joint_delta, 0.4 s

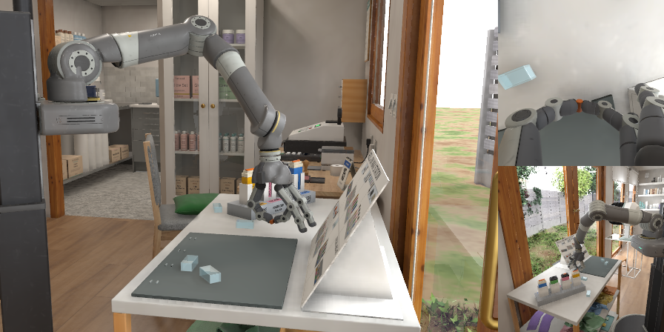R joints -12 72 -50 101 66 51 -39, 552 -258 45, 5 -7 -100, 58 -81 9, 5, tips 0 -18 157, 30 102 173, 0 11 160, -30 100 173. Torso joints 893. Base. Camera -69 -1455 438, 41 90 -17, 91 -41 1

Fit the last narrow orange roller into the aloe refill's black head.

R454468477508454527566495t500502499i500498501m500495498r500500500 B500500500
